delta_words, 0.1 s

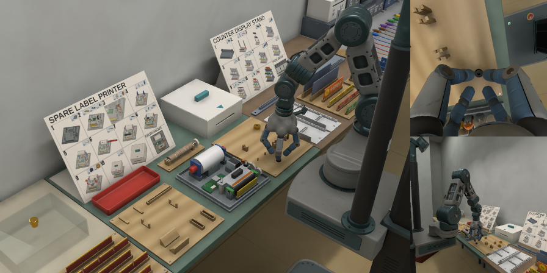R 275 1084 1456, 0 100 0, -19 0 -98, 28, tips 0 -24 158, 24 0 158, 0 24 158, -24 0 157. Base. Camera 1130, 1 58 82, 100 -2 0

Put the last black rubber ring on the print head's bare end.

R right 3 down 25 away 2 tipaway 0t500500500i500500500m500500500r500500501 B500500500
